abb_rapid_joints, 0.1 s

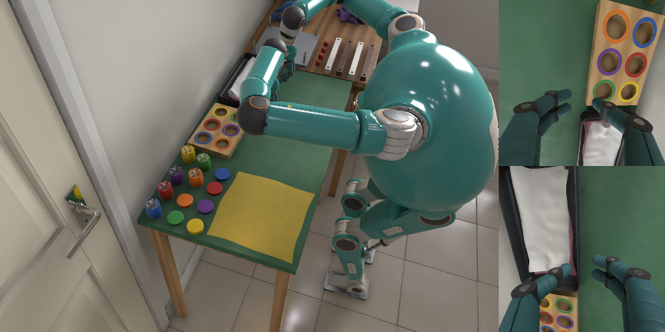R joints 99 68 -61 121 83 -91 -105, 477 -166 103, 18 0 -98, -98 0 -18, 29, tips 0 -23 145, 12 23 146, -12 22 147. L joints 116 46 -77 108 85 -86 -93, 485 23 102, 18 0 -98, 98 0 18, 29, tips 0 23 145, 12 -23 146, -12 -23 146. Torso joints 387. Base. Camera 181 1010 1009, 21 -62 -76, -94 -33 1
T_ROB_R: MoveAbsJ [98.8,68.2,-61.4,120.7,83.5,-91.0,-105.3], vmax, fine, tool0;
T_ROB_R: g_MoveTo 28.6;
T_ROB_R: Set_thumb [0.0,-23.3,145.3];
T_ROB_R: Set_index [11.5,22.7,146.2];
T_ROB_R: Set_middle [-11.5,22.1,146.6];
T_ROB_L: MoveAbsJ [116.1,46.1,-77.4,107.7,85.3,-86.2,-92.6], vmax, fine, tool0;
T_ROB_L: g_MoveTo 29.1;
T_ROB_L: Set_thumb [0.0,23.5,145.4];
T_ROB_L: Set_index [11.5,-22.7,146.5];
T_ROB_L: Set_middle [-11.5,-22.8,146.2];
Set_torso [387.0];
Set_base [0.0,0.0,0.0];

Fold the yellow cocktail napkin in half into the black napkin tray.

T_ROB_R: MoveAbsJ [101.2,62.2,-62.7,120.9,83.2,-92.9,-99.3], vmax, fine, tool0;
T_ROB_R: g_MoveTo 28.5;
T_ROB_R: Set_thumb [0.0,-23.4,145.2];
T_ROB_R: Set_index [11.5,22.9,146.1];
T_ROB_R: Set_middle [-11.5,22.3,146.5];
T_ROB_L: MoveAbsJ [114.3,52.4,-76.6,113.7,85.7,-85.9,-93.0], vmax, fine, tool0;
T_ROB_L: g_MoveTo 29.2;
T_ROB_L: Set_thumb [0.0,23.2,145.3];
T_ROB_L: Set_index [11.5,-22.8,146.4];
T_ROB_L: Set_middle [-11.5,-22.9,146.2];
Set_base [0.1,0.0,0.0];
